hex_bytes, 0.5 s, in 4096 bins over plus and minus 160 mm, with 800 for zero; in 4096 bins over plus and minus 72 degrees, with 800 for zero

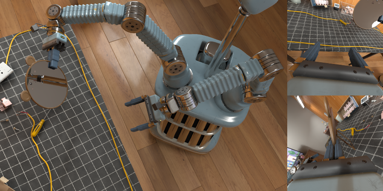R -269 1087 612, 1 11 -99, -74 67 7, 7. L 46 1128 423, -87 45 -18, -24 -8 97, 93. Camera 1236, 7 91 41, 100 -8 0

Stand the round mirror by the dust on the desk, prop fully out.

822A3E52A73D8D9686FFF7B7836707800800800008
